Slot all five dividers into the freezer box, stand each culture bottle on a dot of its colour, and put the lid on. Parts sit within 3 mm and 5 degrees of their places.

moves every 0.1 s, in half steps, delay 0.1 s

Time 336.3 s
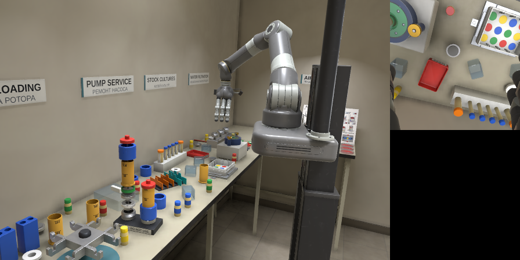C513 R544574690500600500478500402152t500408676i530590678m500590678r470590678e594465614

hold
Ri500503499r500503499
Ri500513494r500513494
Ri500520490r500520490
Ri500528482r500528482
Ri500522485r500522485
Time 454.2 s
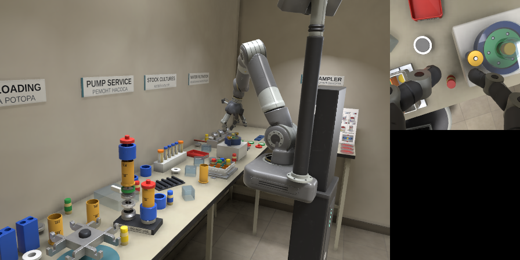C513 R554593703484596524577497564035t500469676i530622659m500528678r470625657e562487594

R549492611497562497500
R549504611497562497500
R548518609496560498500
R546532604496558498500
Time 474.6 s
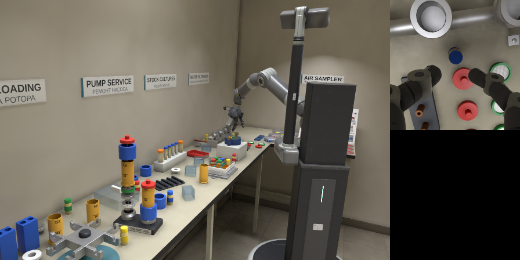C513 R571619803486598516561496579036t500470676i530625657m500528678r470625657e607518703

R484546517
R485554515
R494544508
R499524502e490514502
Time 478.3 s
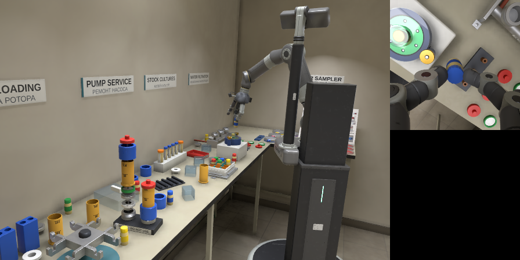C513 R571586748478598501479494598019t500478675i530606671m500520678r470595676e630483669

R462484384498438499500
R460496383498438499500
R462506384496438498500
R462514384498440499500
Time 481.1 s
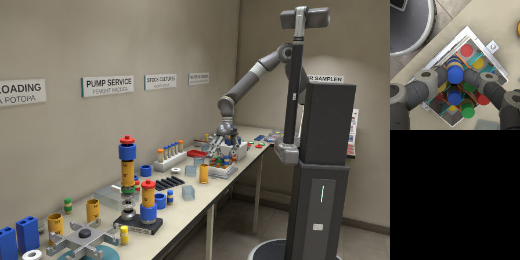C513 R546620641503598479405496470019t500478675i530606671m500520678r470595676e616484651

R500528500
R500518500t500507498i500501499m500490497
R500508500t500502499m500497499
Rt500499500i500501500m500501500
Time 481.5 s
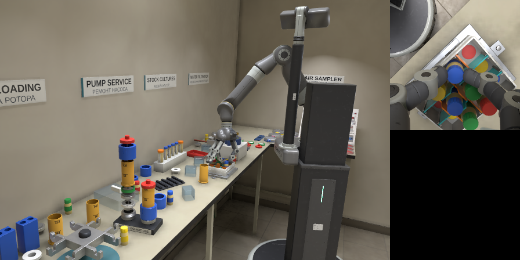C513 R545626642503598479405496470019t500478675i530605672m500520678r470595676e612487652

R500500500t500498500m500502500
Rt500496500m500503500
hold
Ri500499501
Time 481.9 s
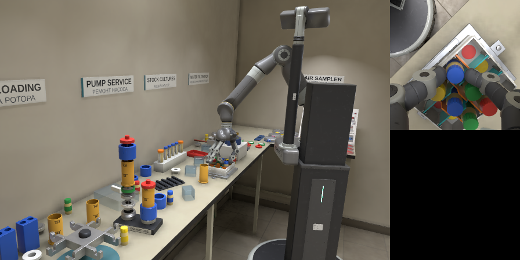C513 R545626642503598479405496470025t500475675i530606671m500524678r470595676e612487652

Rt500498500i500509494m500501500r500514493
Rt500498500i500513491m500501500r500520489
Ri500513490r500522486
Ri500510492m500501500r500515489
Ri500509493r500511491
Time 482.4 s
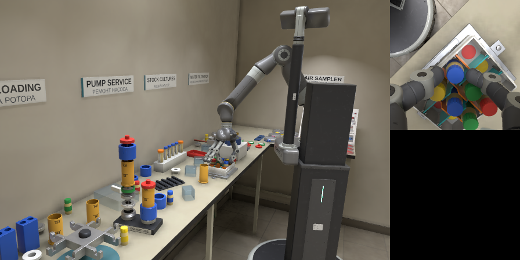C513 R545626642503598479405496470029t500473676i530616665m500525678r470612667e612487652

Ri500505496r500507494
R500496500i500504496r500505496
R502480501
R503462503
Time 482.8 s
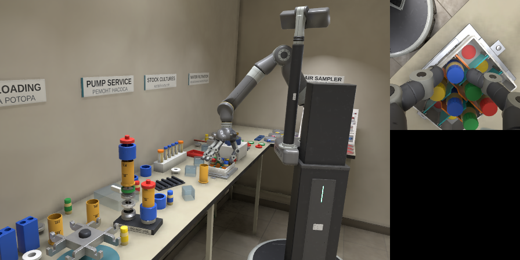C513 R545626642503598479405496470030t500473676i530622659m500525678r470623658e612487652

R510460524502504501500
R519468549504508502500t500497500i500501499m500503500
R530476578508518501500
R540482601514530502500
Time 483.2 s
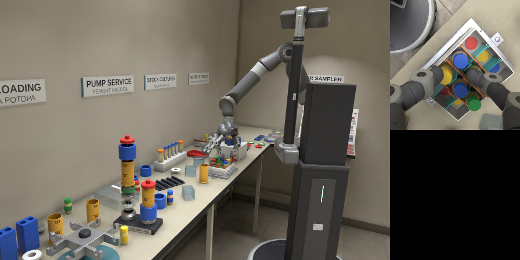C513 R547618647501598480404496473030t500472676i530624657m500526678r470625657e619483652

R544490612516536502500
R545498614517536501500
R542508611518532499500
R536514600516528498500e500502504
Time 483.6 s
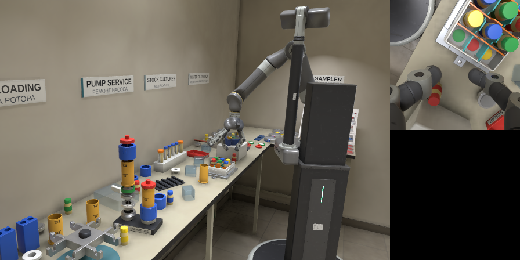C513 R556616671496600492400496497035t500470676i530624657m500528678r470625657e628480653

R529514575512518498500e494504504
R518510551506508500500
R509504525
R503502508
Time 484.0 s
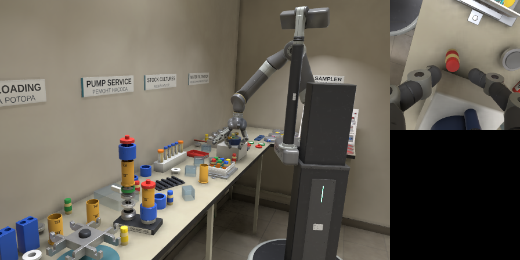C513 R563618689495600500401495512035t500470676i530624657m500528678r470625657e628480655

hold
R498500499501500498500
hold
hold
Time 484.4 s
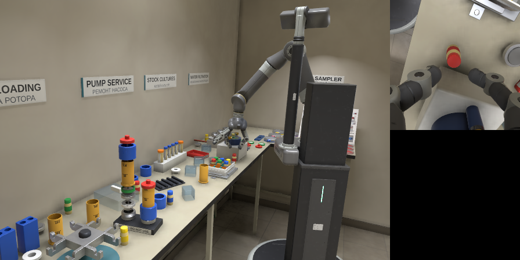C513 R563619690496600500401496512035t500470676i530624657m500528678r470625657e627481655

R501524498
R501546498
R500552500
R500544500
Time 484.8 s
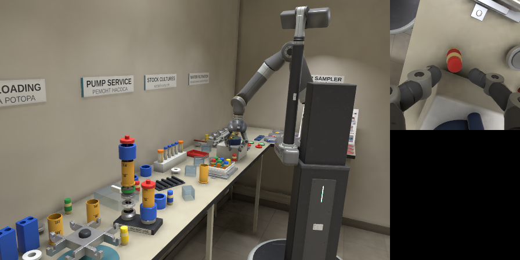C513 R563624690496600501401496512035t500470676i530625657m500528678r470625657e624482656

R501524498
R501508498
hold
Rt500504500m500496500
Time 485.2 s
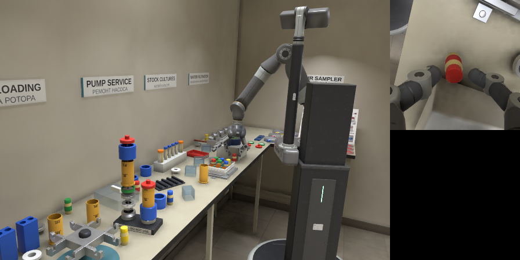C513 R563630690496600500401496512035t500470676i530624657m500528678r470625657e620484658

Rt500507500m500493500
Rt500503500i500499501m500495499r500498501
Rt500502500i500501500m500497500r500501500
Rt500504500m500495500
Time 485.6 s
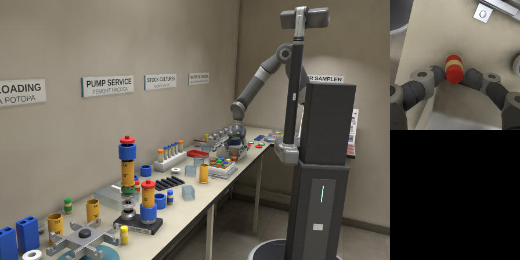C513 R563630690496600501401496512026t500474676i530624657m500523678r470624657e620484658

hold
Rt500504500i500499501
Rt500501500m500497499r500499501
Rt500504499i500499501m500492497r500496504
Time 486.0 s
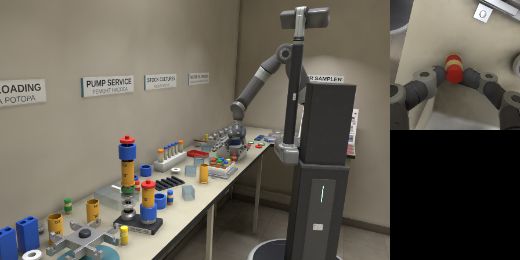C513 R563630690496600501401496512021t500476676i530624658m500521678r470625656e620484658

Rt500508497i500494505m500486495r500493506
Rt500509497i500490508m500486495r500493506
Rt500510497m500486495r500492506
Ri500492506m500486495r500492506
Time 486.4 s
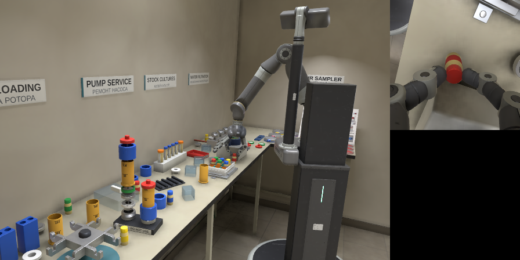C513 R563630690496600501401496512019t500477676i530617663m500519678r470619662e620484658

Ri500492505r500492506
Rt500509497i500492505r500492505
R500496500i500492505r500492505
R500478500i500492505r500492505
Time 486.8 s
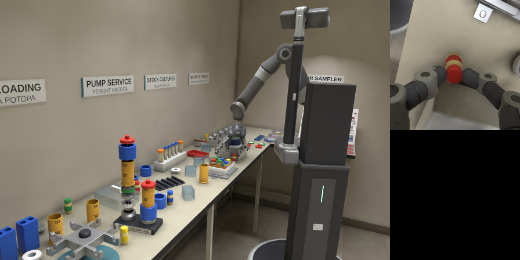C513 R563630690496600501401496512019t500477676i530608670m500519678r470609669e620484658

R500460500i500492505r500492505
R496450490i500494503r500492504
R486446477500502500500
R469442455500504500500
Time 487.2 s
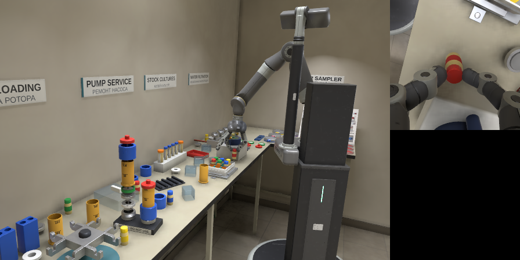C513 R562621688496600501401496512019t500477676i530599675m500519678r470599674e625482656

R458438435500506500500i500497501r500496502
R453444426500508500500
R453458426498506499500i500496501r500497501
R458490435498506499500
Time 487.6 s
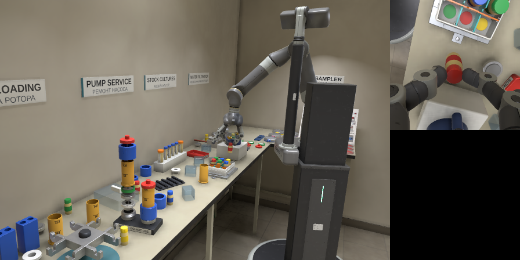C513 R553608674495600501402495517019t500477676i530596676m500519678r470595676e630479649

R463518443
R472530458500502500500
R482526471
R493514486
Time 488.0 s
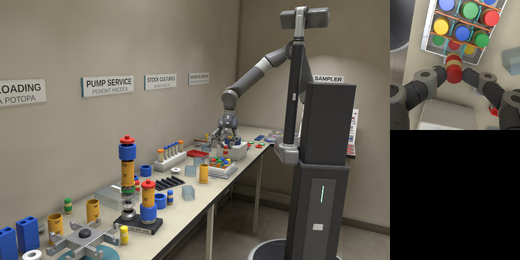C513 R546612663496600501402496520019t500477676i530594676m500519678r470594676e625481647

R500504496
hold
hold
R500520500
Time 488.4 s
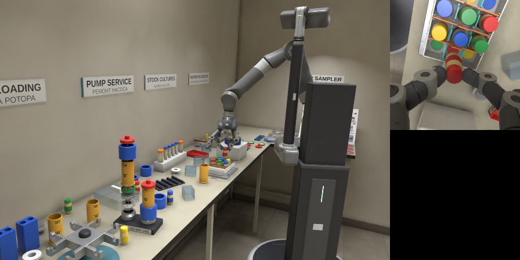C513 R545613661496600501402496520019t500477676i530594676m500519678r470594676e623481647

R500540500e473510497
R499550497
R499548497
R502536501
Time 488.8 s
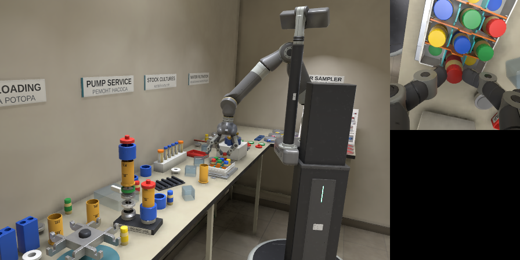C513 R545622661496600501402496519019t500477676i530594676m500519678r470594676e618483647

R502522501t500507498m500489497
R501512498t500502499m500496499
Rt500499500m500501500
Rt500498500m500502500
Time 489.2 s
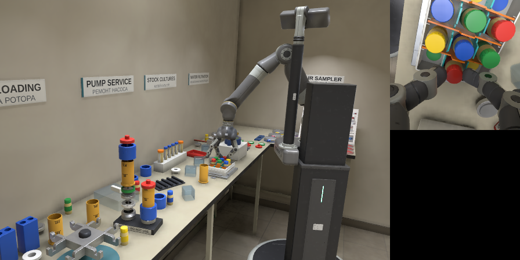C513 R545626661496600501402496520020t500476676i530594676m500520678r470594676e614485648

Rt500497500m500503500
Rt500496500m500503500
Ri500502499m500503500r500502499
Rt500498500i500513494m500503500r500514493
Ri500520489r500520489
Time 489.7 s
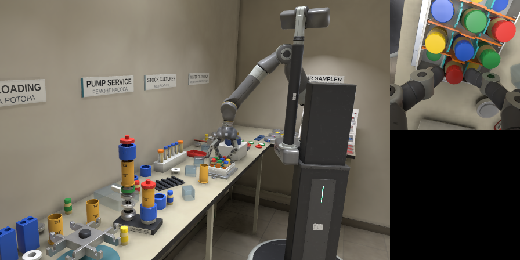C513 R545626661496600501402496520028t500473676i530595676m500524678r470595676e614485648

Rr500520488
Ri500516489r500517488
Ri500512491r500512491
Ri500510493r500508494
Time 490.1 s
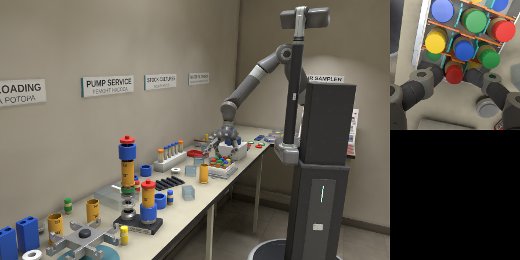C513 R545626661496600501402496520030t500472676i530616664m500525678r470618662e614485648

R502496501i500506495
R502480501r500501499
R499466502
R498466516500502500500
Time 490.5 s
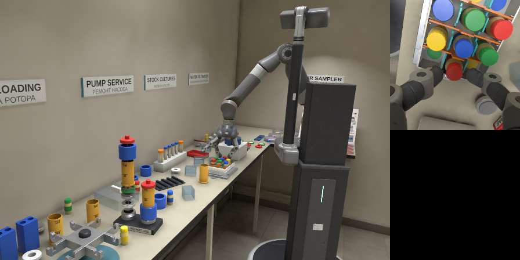C513 R545623661496600501402496520030t500472676i530624657m500525678r470623658e616484648

R494474534t500497500m500503500r500502498
R488478564497508501500
R484478591496514500500r500503497
R482478610493524501500
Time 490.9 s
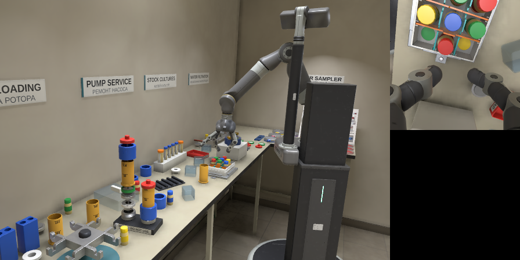C513 R543617672495600500403495524034t500470676i530624657m500528678r470622659e618483650

R481480618490534502500
R480482620489542506500
R480482622488546508500e481522546
R482482620490548509500
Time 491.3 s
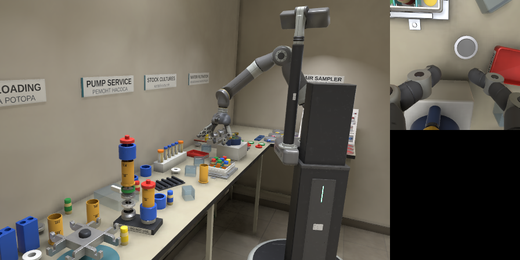C513 R538613697492599494414496550035t500469676i530624657m500528678r470622659e615487660

R481482618490550509500
R480482620491550511500
R480484620493548512500
R481484618493548512500
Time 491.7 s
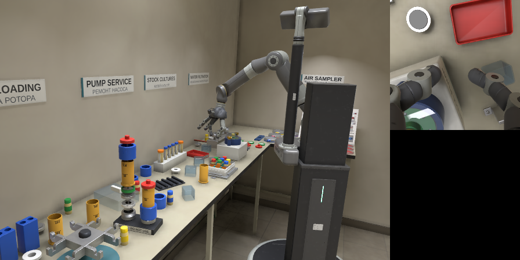C513 R533609724482598491439496579035t500469676i530624657m500528678r470622659e610493671

R481486618494550515500
R483492619496550516500
R487498618498548516500e484536543
R492508618500548515500e485538541
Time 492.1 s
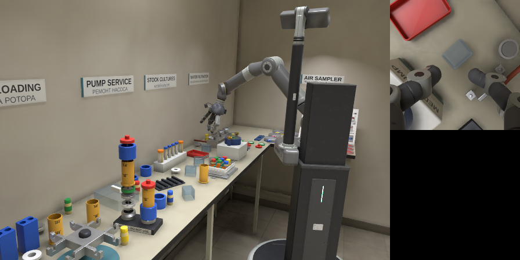C513 R529606751470595495473497596035t500469676i530624657m500528678r470622659e607501683

R494518617500550515500e490540544
R499524617502550516500e490542544
R501528617504548517500
R500528615505544515500
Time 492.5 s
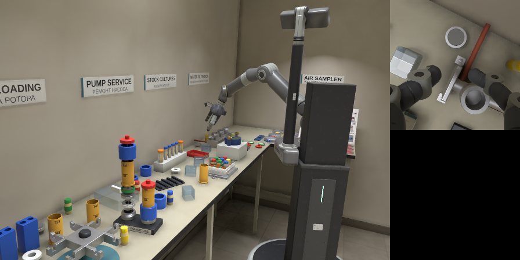C513 R527610777460591507511497599035t500469676i530624657m500528678r470622659e604510693

R502528616504538510500
R500528608505528509500
R501528600506520507500
R501522576505510504500
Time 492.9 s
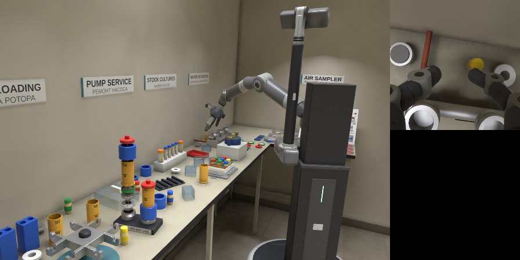C513 R527617803457588519536497593035t500469676i530624657m500528678r470622659e601525704

R499514549503504503500
R498504525
R500500506
hold
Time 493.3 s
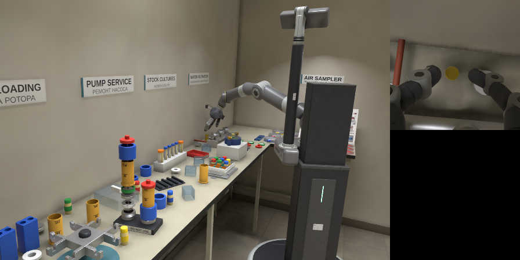C513 R527619812457587521539497592035t500469676i530624657m500528678r470622659e602537712

hold
R496524498
R494548498
R496556498
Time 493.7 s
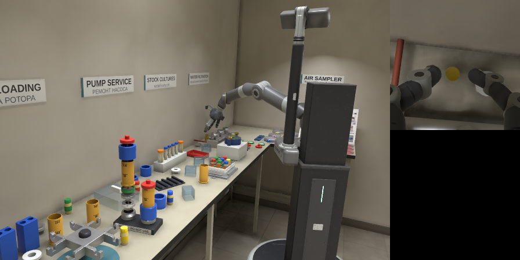C513 R527623812456587522539496592035t500469676i530624657m500528678r470622659e602538712

R500544500
R503524499
hold
hold
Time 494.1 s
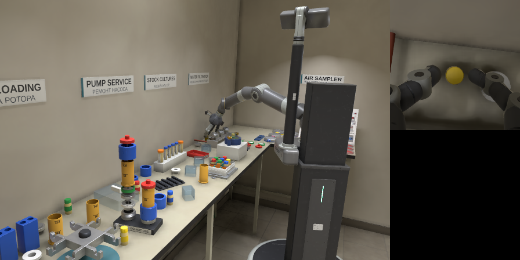C513 R526631812456587522539496592035t500469676i530624657m500528678r470622659e601542713

Rt500504500m500495500r500502498
Rt500510500
Rt500507500m500495500
Rt500505500m500494500r500503497
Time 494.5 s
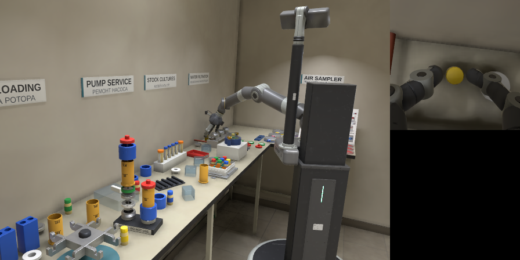C513 R526630812456587522539496592027t500474676i530624657m500524678r470621660e601542713

Rt500504500m500495500
Rt500503499m500496498
Rt500506498i500495504m500492497r500501499
Rt500509496i500493506m500486494r500497503
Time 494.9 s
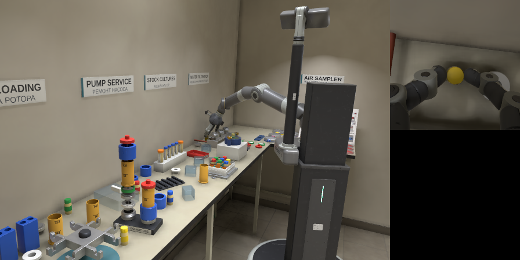C513 R526630812456587522539496592021t500477676i530624657m500521678r470621661e601542713

Rt500509497i500492506r500493505
Rt500509497i500492506m500486495r500492506
Ri500492506r500492506
Ri500492505r500492505
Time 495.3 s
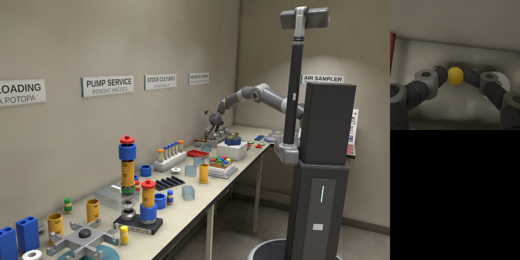C513 R526630812456587522539496592019t500479675i530615664m500521677r470613666e601542713

Ri500492505r500493504
R500496500i500492505r500496502
R500476500i500492505r500494503
R501448498i500492504r500493504
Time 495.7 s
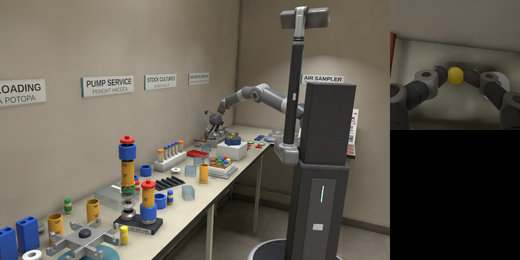C513 R526630812456587522539496592019t500479675i530606670m500521677r470606671e601542713

R506418485i500491504
R513402469i500493504r500495503
R521402446500496500500e509404447
R525414426498492499500
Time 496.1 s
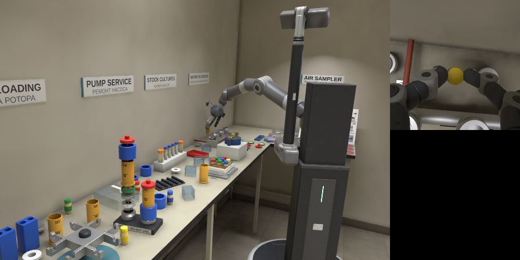C513 R528611807456587522539496592019t500479675i530597675m500521677r470599675e603530708

R528426408499486497500
R530436398499480497500
R529450389498472499500
R527460383498466499500
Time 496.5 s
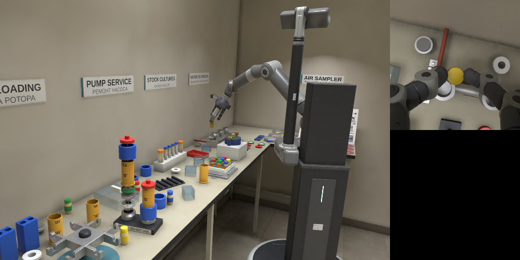C513 R535595786453587517527496596019t500479675i530595676m500521677r470597676e609507693

R523470382499464497500
R518476380497464497500
R510484376496464498500
R504492376496462498500
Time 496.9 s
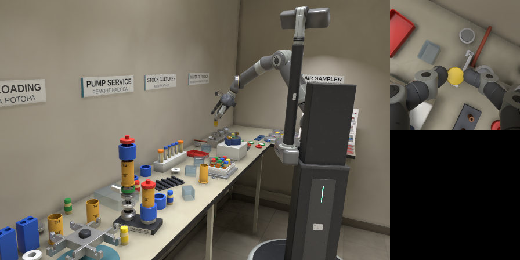C513 R539589760451587505502495600019t500479675i530595677m500521677r470597676e621492681

R499498374498462499500
R494504374498462499500
R490508374499462497500e511482463
R487512375497462497500e506486466
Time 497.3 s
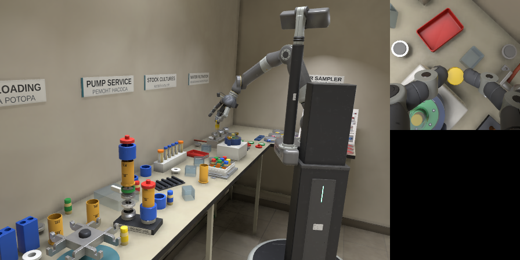C513 R540589732452587491474495596019t500479675i530595677m500521677r470597676e629484671

R485516375498462499500
R486516377498464499500
R486516377498464499500
R486516377498464499500
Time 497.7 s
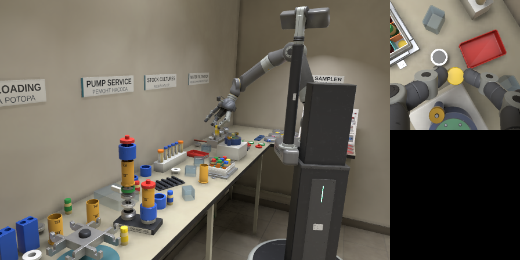C513 R537592704457587478448496585019t500479675i530595677m500521677r470597676e631481664

R488516378498464499500
R490516379498464499500
R490516379498464499500
R491518377500466500500
